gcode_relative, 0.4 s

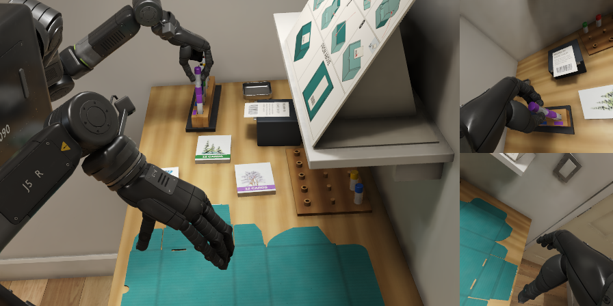R 406 -199 262, 0 0 -100, 100 0 0, 96, tips 15 -12 123, 21 106 124, 4 106 125, -13 107 122, -28 104 102. L 252 565 153, 0 0 -100, -85 -52 0, 9, tips 16 -34 124, 24 -59 125, 7 -57 125, -10 -42 56, -21 -42 51. Base. Camera 598 -794 807, -17 83 -54, 99 17 -5

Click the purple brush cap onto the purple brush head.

T2 G91 G1 X-0.2 Y-0.6 Z-5.5 A0.0 B0.0 C0.0 S10.4
T2 M100 (thumb) -1.0 15.8 5.2
T2 M100 (index) 2.2 -9.1 2.6
T2 M100 (middle) 0.6 -7.7 3.0
T2 M100 (ring) 0.1 -0.2 0.1
